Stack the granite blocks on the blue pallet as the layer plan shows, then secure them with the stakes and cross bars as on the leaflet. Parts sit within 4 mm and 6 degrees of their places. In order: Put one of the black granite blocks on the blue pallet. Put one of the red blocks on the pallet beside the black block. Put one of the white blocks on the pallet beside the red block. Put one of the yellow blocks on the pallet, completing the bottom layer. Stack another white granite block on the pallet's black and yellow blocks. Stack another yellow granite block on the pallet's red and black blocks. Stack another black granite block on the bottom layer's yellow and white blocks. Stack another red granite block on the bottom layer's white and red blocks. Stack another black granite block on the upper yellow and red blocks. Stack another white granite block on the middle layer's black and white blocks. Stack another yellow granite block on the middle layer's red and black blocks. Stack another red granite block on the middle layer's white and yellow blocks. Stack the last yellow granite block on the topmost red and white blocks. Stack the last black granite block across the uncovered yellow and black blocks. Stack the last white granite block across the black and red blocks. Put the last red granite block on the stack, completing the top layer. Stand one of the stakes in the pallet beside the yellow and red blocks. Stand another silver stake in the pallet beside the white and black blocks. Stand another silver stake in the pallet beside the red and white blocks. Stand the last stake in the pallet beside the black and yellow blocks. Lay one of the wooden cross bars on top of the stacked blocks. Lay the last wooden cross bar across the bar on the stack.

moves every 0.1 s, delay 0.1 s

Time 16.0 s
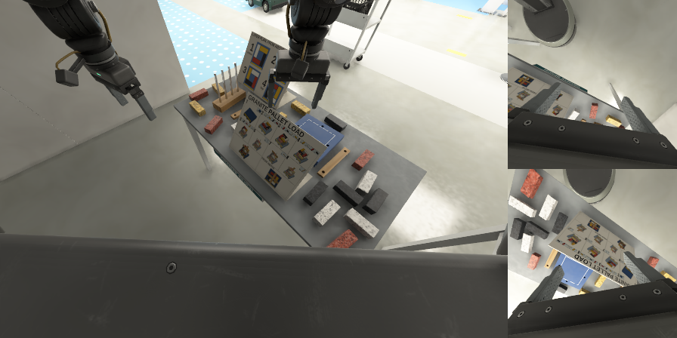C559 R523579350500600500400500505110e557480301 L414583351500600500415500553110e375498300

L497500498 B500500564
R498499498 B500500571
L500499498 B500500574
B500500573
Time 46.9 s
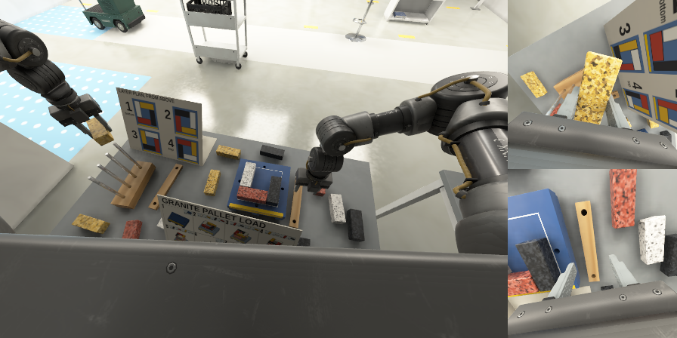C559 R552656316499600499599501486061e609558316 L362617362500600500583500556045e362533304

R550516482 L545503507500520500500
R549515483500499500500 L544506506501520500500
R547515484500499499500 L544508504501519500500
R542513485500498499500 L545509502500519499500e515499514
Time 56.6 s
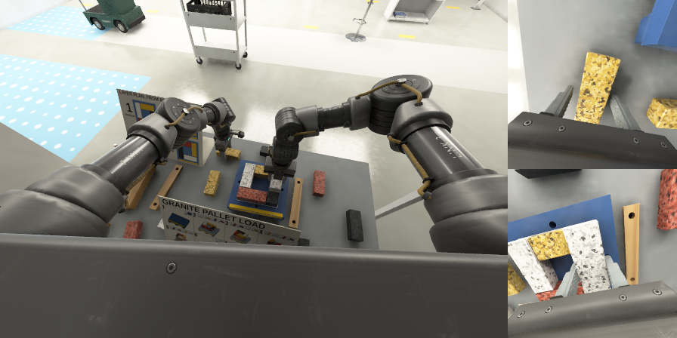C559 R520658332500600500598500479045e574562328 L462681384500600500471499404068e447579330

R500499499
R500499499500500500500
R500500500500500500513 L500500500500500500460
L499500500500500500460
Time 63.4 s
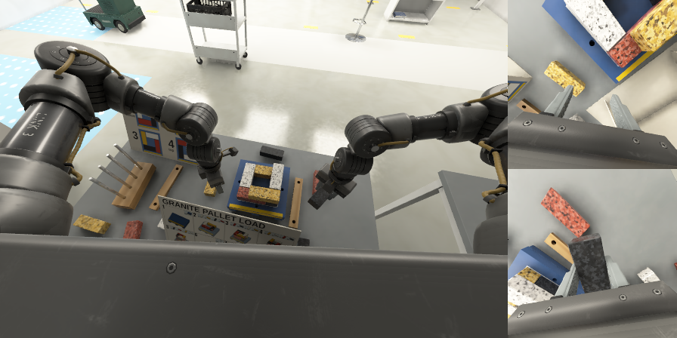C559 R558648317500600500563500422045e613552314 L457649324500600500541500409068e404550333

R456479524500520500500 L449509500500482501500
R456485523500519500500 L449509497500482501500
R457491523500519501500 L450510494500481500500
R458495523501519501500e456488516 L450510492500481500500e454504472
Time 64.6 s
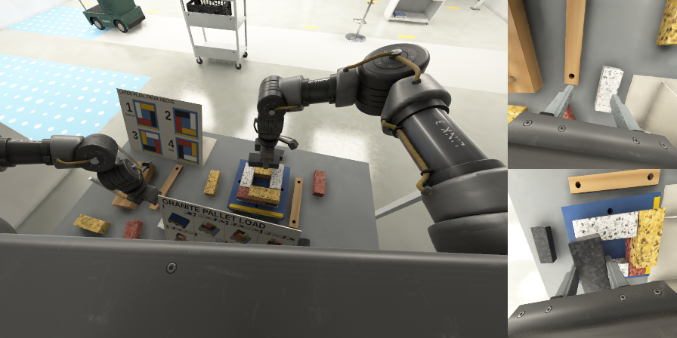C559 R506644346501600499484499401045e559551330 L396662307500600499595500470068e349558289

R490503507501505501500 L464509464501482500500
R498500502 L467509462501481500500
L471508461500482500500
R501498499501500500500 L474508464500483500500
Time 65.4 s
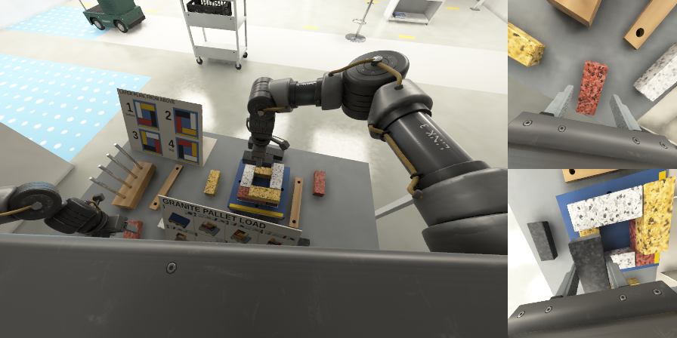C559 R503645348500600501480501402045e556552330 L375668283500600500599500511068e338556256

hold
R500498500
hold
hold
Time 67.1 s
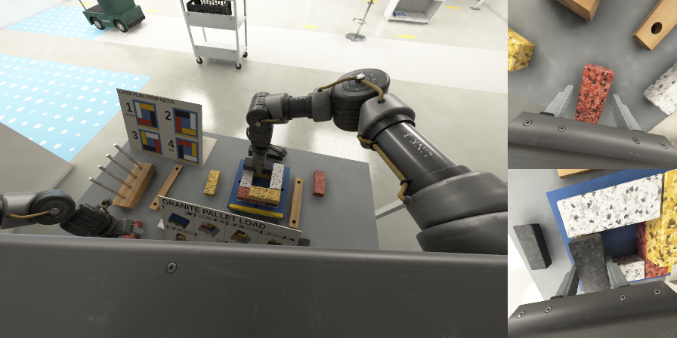C559 R504657347502600499479499402045e553561329 L375679283499600500599501510068e339562263

hold
L501501500
L500500500
R500500500500501500513 L500500500500500500460
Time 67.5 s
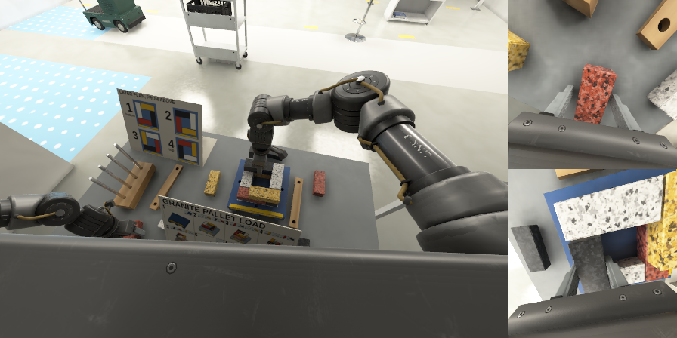C559 R504658347501600499480499402045e554561329 L375681283500600500599501510068e340563264

L500500500500500500460
L500500500500500500460
L500500500500500500460
L500499500500500500460
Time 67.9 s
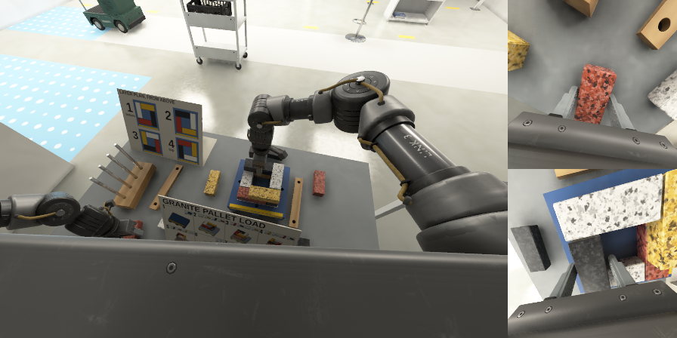C559 R504658347501600499479500402058e554561329 L375681284500600500599500510045e340563264

L500499500500500500490
R501497499 L501496501500500500490
R501490499 L502490503500500500490
R501481501 L505481509
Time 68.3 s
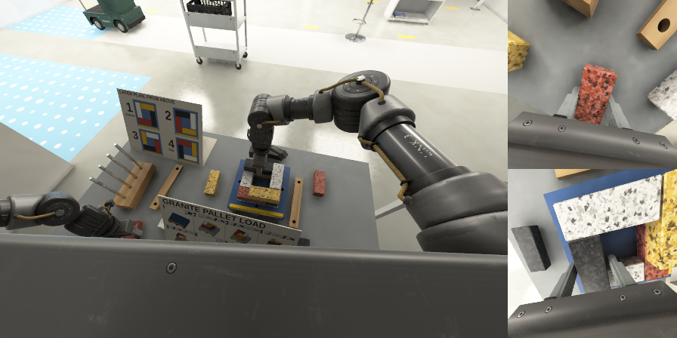C559 R504656347502600499479500402058e555560329 L375679284500600500599500510045e340562263

R502472502e504478502 L508471518500501500500
R507470507500501500510e507476502 L513465527500502500500
R514478516e510483501 L517465533500503500500
R522488527500502500500e512490500 L523473538500503501500
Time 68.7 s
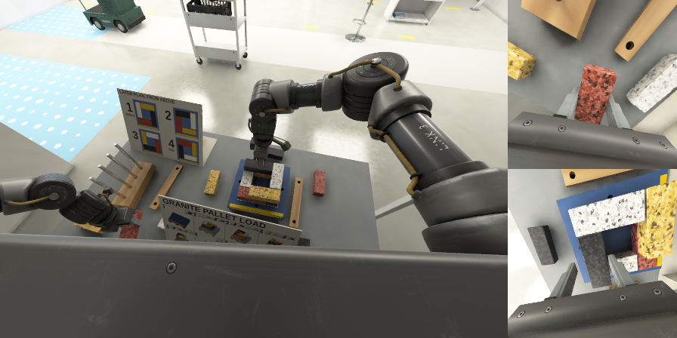C559 R507645351502600499478500402067e558551330 L380667294500600500600500508045e340559267

R529494536500504501500e514494501 L529482542500504501500
R531503537500504501500e511500501 L534488542499504500500
R528513534500503501500 L537489539499504500500
R524523529501503500500 L541490535500504500500
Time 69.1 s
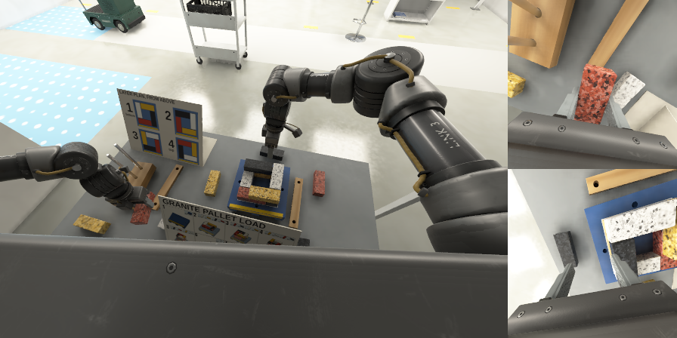C559 R519646365500600499473499404068e561552330 L393661311500600499600500502045e348560286

R521534526501503500500 L544490530501504500500
R520539524 L547490526500503500500
R519540523501502500500 L550489523500503500500
R515532519501502500500 L551490518500504500500e540499543
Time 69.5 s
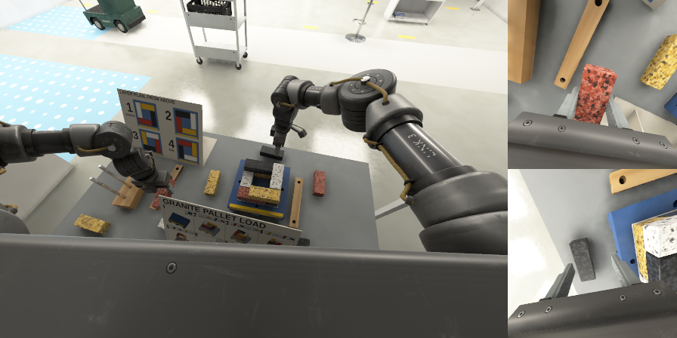C559 R528662376500600499470499405068e556564329 L413658322500600500600500497045e362562305

R510522513 L552489513500504500500e541497540
R505511506501501500500 L553489510500504500500e545492539
R502504502 L553489507500504500500e550489537
L554489506500504500500e550489533
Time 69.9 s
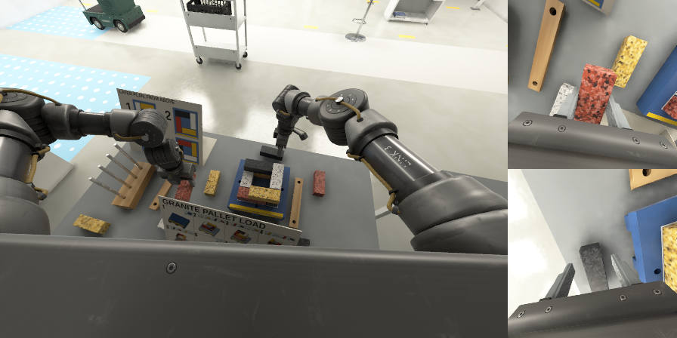C559 R531667379500600500468500405068e551570327 L436654327500600500600500492045e382559322

L553490504500504500500e553486529
L554490503500504499500e555485525
L553489503500504500500e556487521
L553489502500503500500e554494516
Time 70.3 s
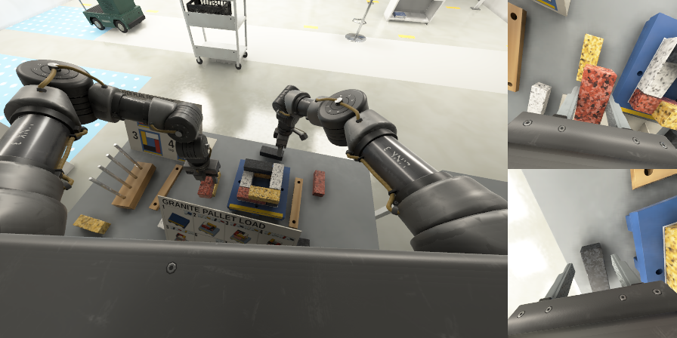C559 R531668379500600500468500405068e550570327 L458650329499600500599501486045e405554333

L554490502500503500500e552496512
L553490502500504499500e552494509
L548491503500504500500
L539492503
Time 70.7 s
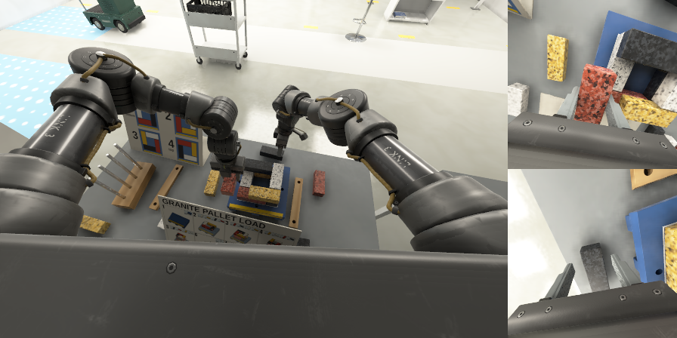C559 R530667379500600500468500405068e550570327 L480646330499600500598501481045e426552336

Re500500499 L527494502500502499500e528489501
Re500500499 L513496501e517486500
L504497500
hold
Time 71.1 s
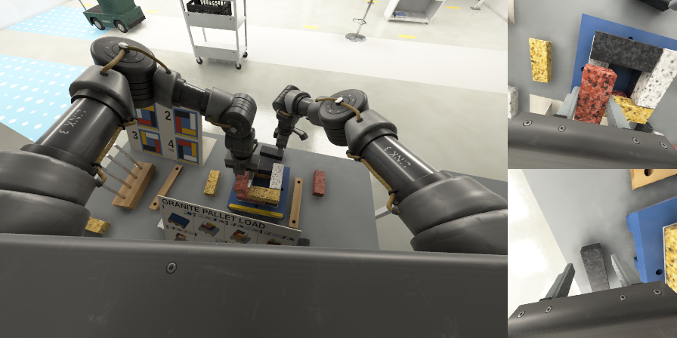C559 R530668379500600500468500405068e550570327 L487645330500600500598500479045e434548337

L500498500
hold
R500503499 L501503500500500501500
R500510499 L500512500
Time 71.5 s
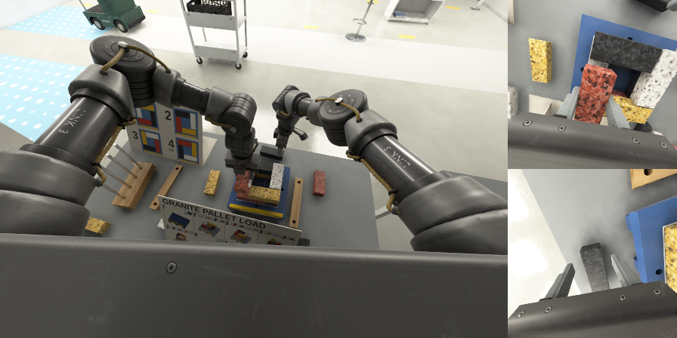C559 R530668379500600500468500405068e550571327 L488646330500600500598500479045e434549337

R500516499 L500519500
R500518499 L499522500
R500519500 L500520500
R500518500 L502513501
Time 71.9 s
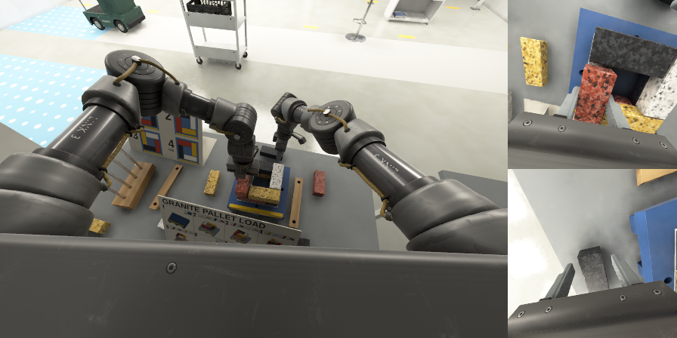C559 R531676379500600500468500405068e544578324 L488655330499600500598501479045e436556336

R499515500 L503507502
R500511499 L503503501
R500506500 L502501500
R500503500
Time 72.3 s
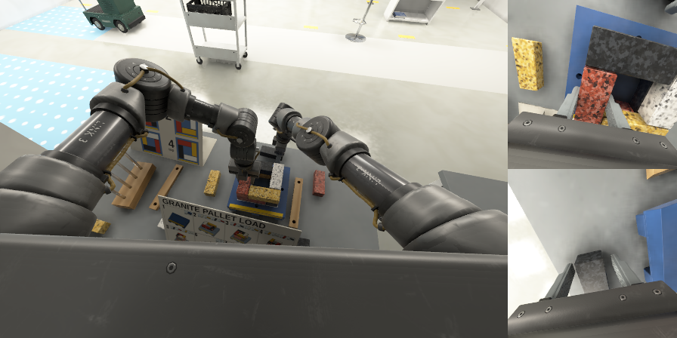C559 R530681379500600500468500405068e540584321 L489658331499600500598501479045e437558336

hold
hold
R500499500500500500460 L500500499500500500513
R500499500500500500460
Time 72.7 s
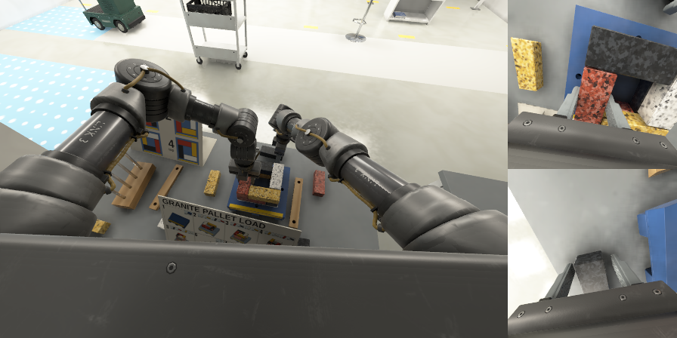C559 R530681379500600500468500405068e540584321 L489658331499600500598501479046e437558336

R500499500500500500460
R500500500500500500460
R500500500500500500460
R500500500500500500490
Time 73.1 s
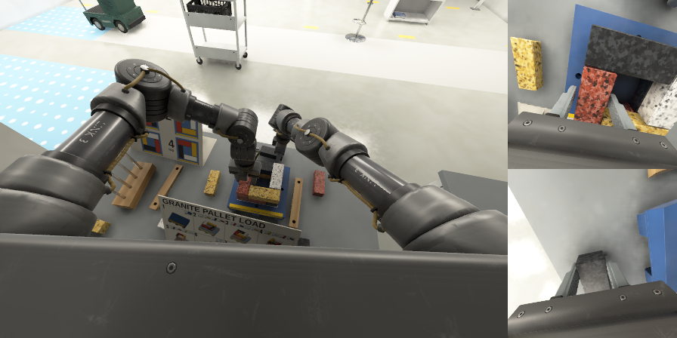C559 R530681379500600500468500405045e539584321 L489658331499600500598501479058e437558336

R500497499500500500490 L500496500
R500491498500500500490 L500489500
R499483494e525476514 L499482500
R496474490e541466519 L497476499
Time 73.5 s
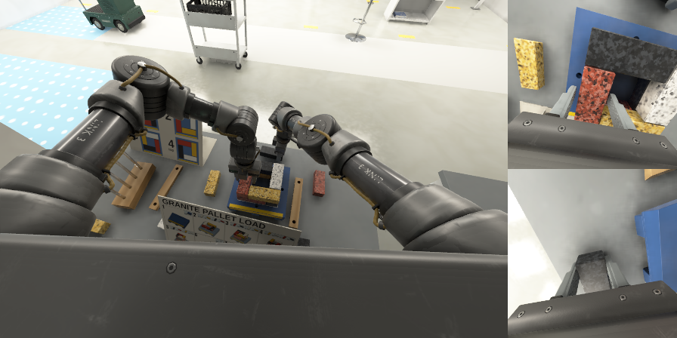C559 R531678377501600499468500405045e544580323 L489654331499600500598501479058e436555336

R493466488 L496473499
R492460483500499501500 L485478498
R490454479500498501500e538463509 L470484498
R489451476e532461507 L456489497
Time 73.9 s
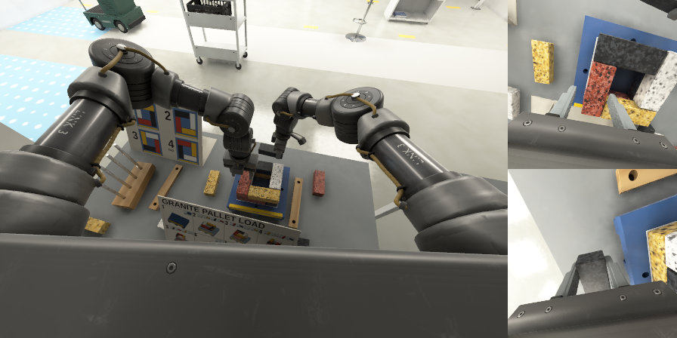C559 R527663371501600501470501405045e560565329 L482645331499600500598501479058e428548337

R488451473499499501500e525463504 L447494496
R489456472499499501500e520469502 L443499496
R489462472e513468501 L443502496e445496488
R487475466499499501500e508475500 L445505496e448498485
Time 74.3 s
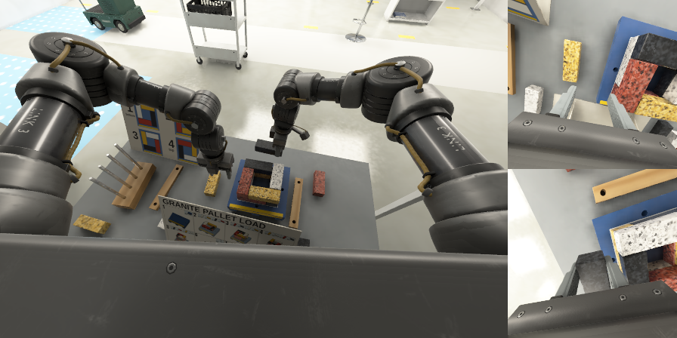C559 R523645360501600501471501404045e569551330 L459644330500600500598500479058e406546333

R484487458499498501500 L448507496
R481496451499497501500 L459507497
R479498449500497500500e492492501 L473505498
R480500448499497500500e485490501 L486503499
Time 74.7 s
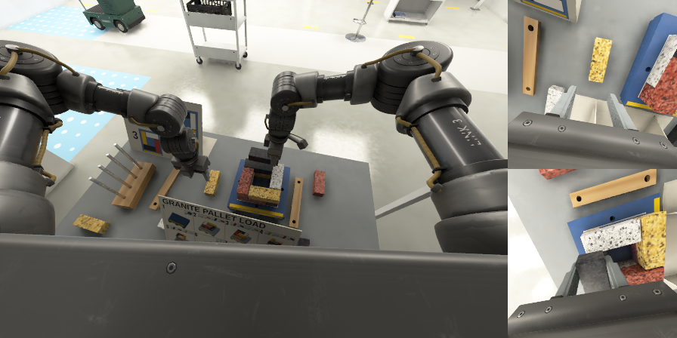C559 R515641341501600501475501403045e569547330 L442646329500600500598500479058e390547327

R481499448499497501500e484497500
R482500451499498501500e484502501
R483501455499498501500
R486500465
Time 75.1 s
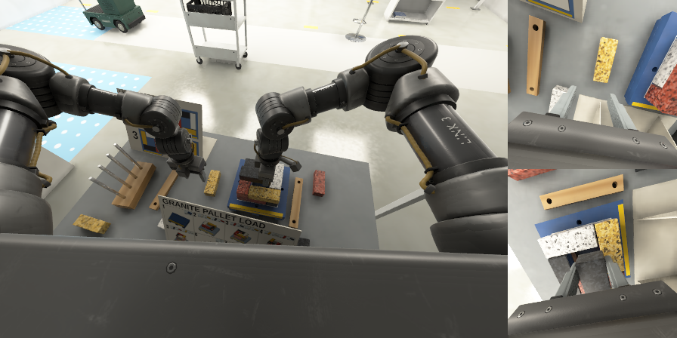C559 R507643321500600500478500402045e560548330 L440647329499600500598501479058e388547327

R490500476500499500500
R495499488500499500500
hold
hold
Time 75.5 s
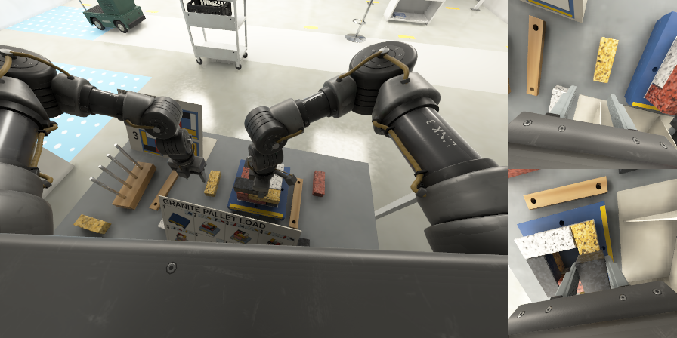C559 R504643315501600500480500402045e557549330 L441647329499600500598501479058e389547327

hold
hold
R498506499501500504500
R498513500501500505500
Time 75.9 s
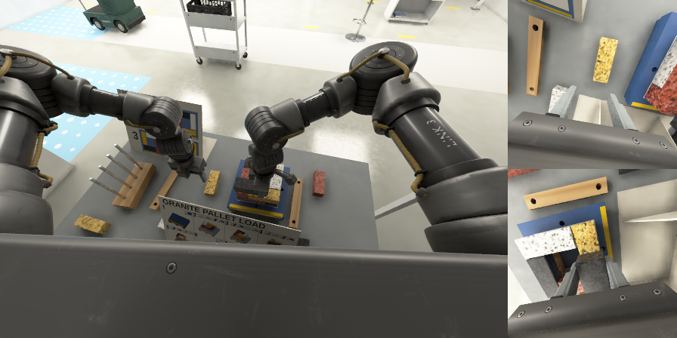C559 R504644315499600500479500402045e558550330 L441647329499600500598501479058e389547327

R501515501501500504500
R503511502
R503506502 L500500499
R501504501500500500513
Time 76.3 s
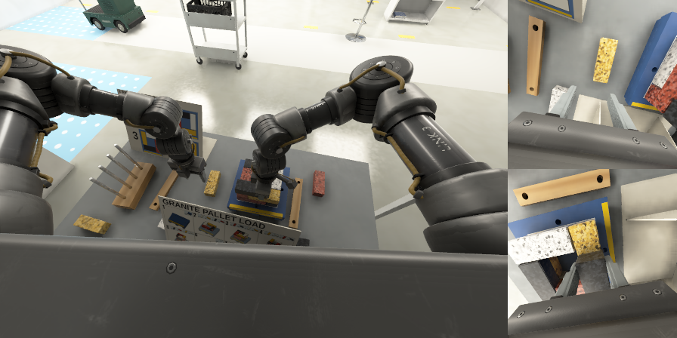C559 R505649315496600501479500402045e560555330 L440647329499600500598501479058e388547327

R500502500
hold
hold
R501499500
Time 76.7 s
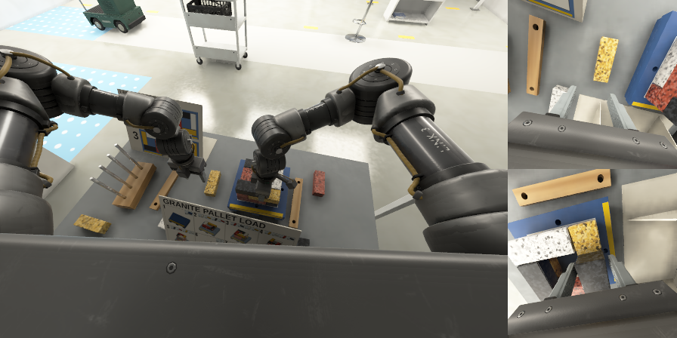C559 R505650316496600501479500402058e560555330 L440647329499600500598501479058e389547327

R501493500
R502486499
R509476499
R519470499
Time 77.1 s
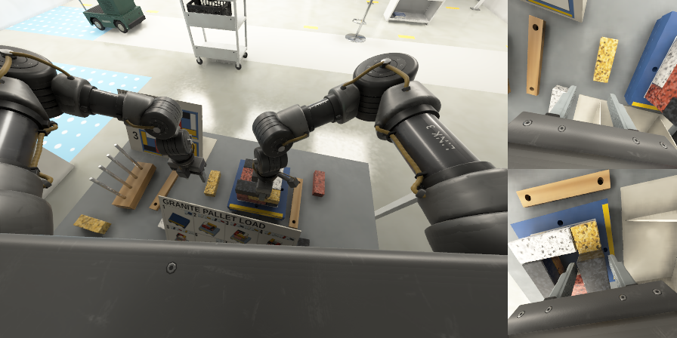C559 R507644315496600501479500402058e563551330 L441647329499600500598501479058e389547327

R535475499e535475498
R547485498
R554493498499500499500
R556498498
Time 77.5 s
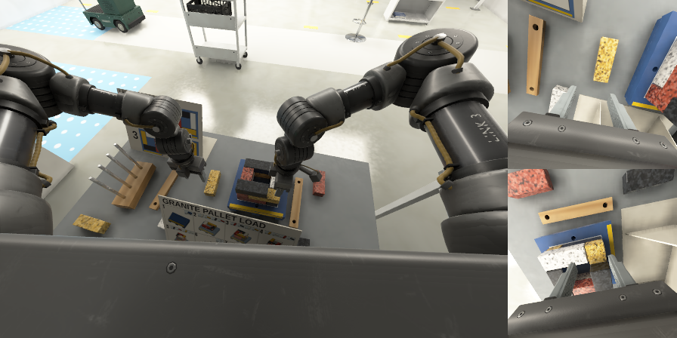C559 R524636315496600501479500402058e580543328 L440647329499600500598501479058e388547327

R555501498499500498500
R556501497
R555501498e554498476
R555502497500500499500e552497473
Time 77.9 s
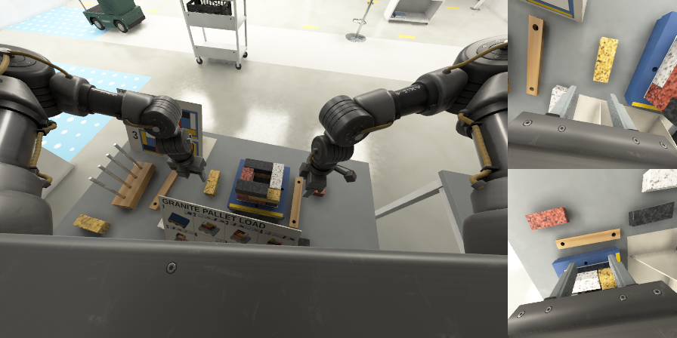C559 R548636314498600500479500402058e604543319 L440647329499600500598501479058e389547327

R552503497
R547504498
R535504499
R521502500
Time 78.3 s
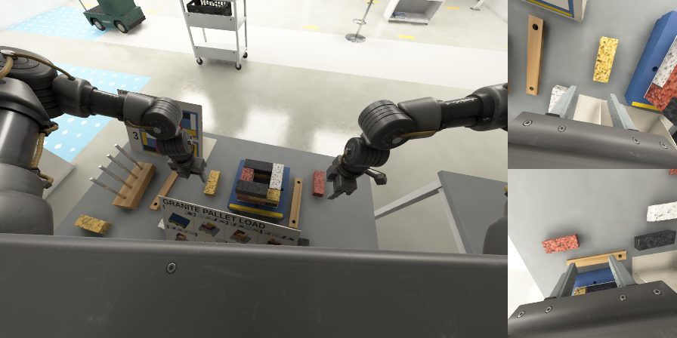C559 R567639313498600500480500402058e622544307 L440648329499600500598501479058e388548327

R509500500
hold
hold
R500500500
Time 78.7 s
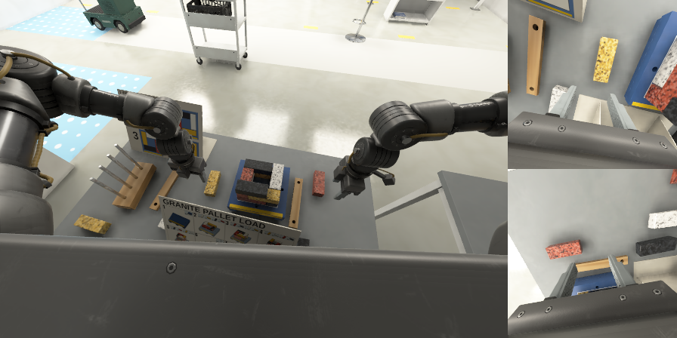C559 R570639312499600500480500402058e625544305 L441648329499600500598501479058e389548327

L500499500
R500495500 L500494500
R500487500e499486501 L500487500e500488500
R500479500e499477501 L500479500e500479500
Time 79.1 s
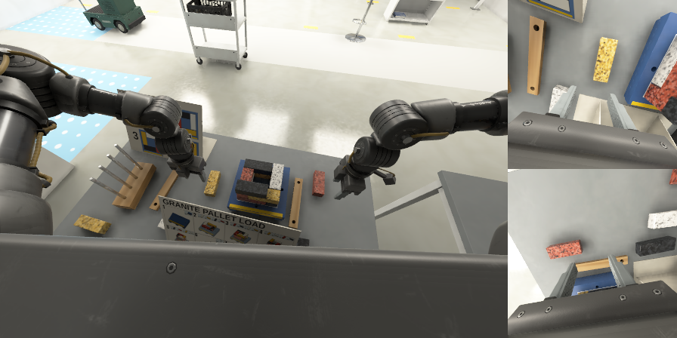C559 R570638312499600500480500402058e625543305 L440646329499600500598501479058e388546326

R499474500e499474501 L500474499e500474500
R500472499e500474500 L500472499e500474500
R500474499e500475500 L500474500e500475500
R500478500e500478500 L500478500e500478500
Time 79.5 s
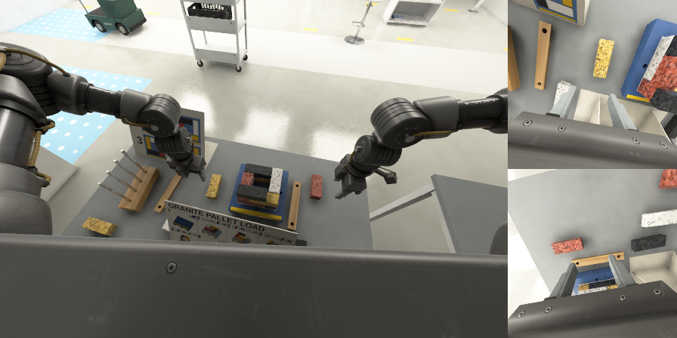C559 R570637313499600500479500402058e625542305 L440645329499600500598501479058e388546327

R500485500e499483501 L500485500e501483501
R500493500 L500493500
hold
R500500500
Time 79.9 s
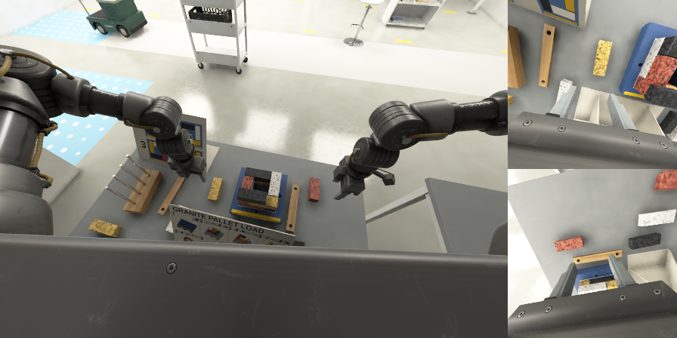C559 R570639312499600500479500402058e625544305 L440647329499600500598501479058e389547327

hold
hold
B499500500
B490500496
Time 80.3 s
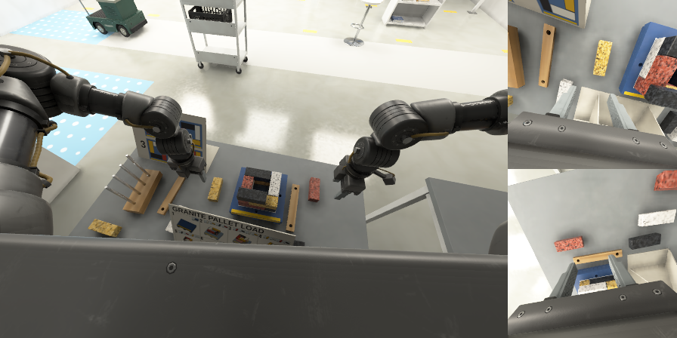C559 R570638312499600500480500402058e625543305 L440647329499600500598501479058e388547327

B476500491
B463500485
B458501483
B462501485
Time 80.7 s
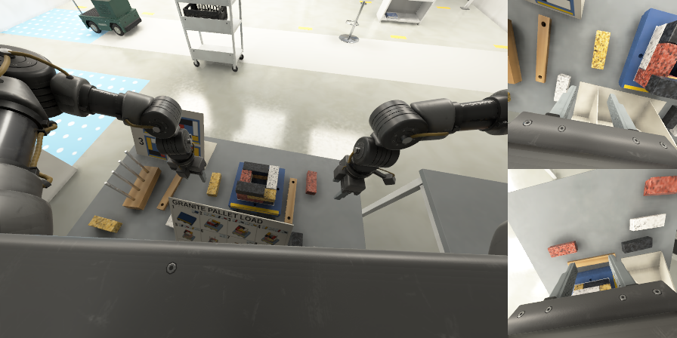C559 R570639312499600500480500402058e625543305 L440647329499600500598501479058e389547326

B475500491
hold
hold
hold
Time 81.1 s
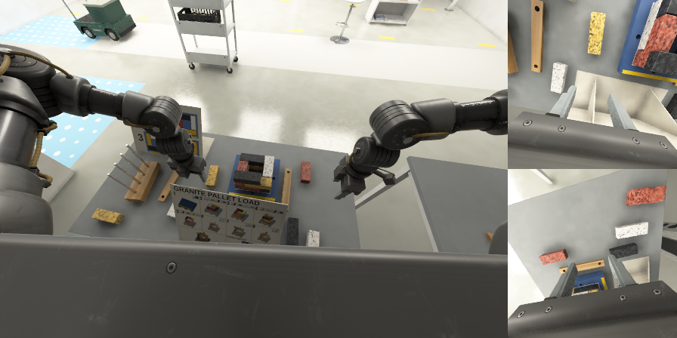C559 R570638313499600501480500402058e625544306 L440647329499600500598501479058e389547327

hold
hold
hold
hold
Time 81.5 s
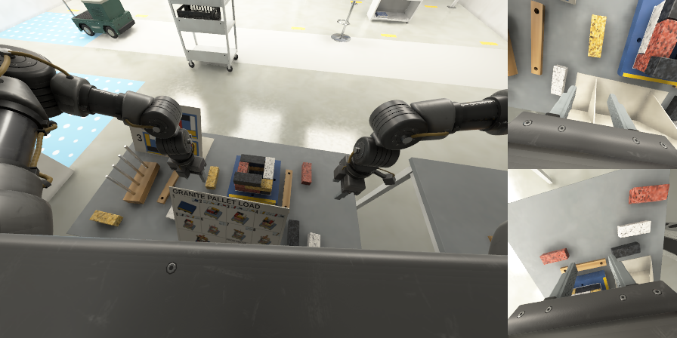C559 R570638313499600500480500402058e624544307 L440646330499600500598501479058e388547328

hold
hold
hold
R500502495500497500500 L495498497500498500500
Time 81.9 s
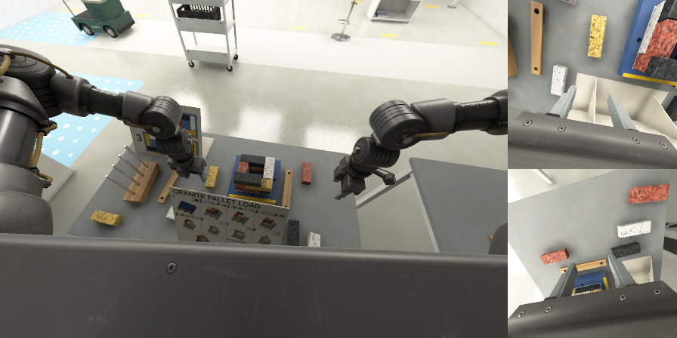C559 R570639312499600500479500402058e625543304 L441647329499600500598501479058e389547326

R499506490501492500510 L488497494500495500510
R497511487501487500500 L476496493500490500500
R495515486500483500500 L465495493500486500500
R494517484500481499500 L457494491500483500500
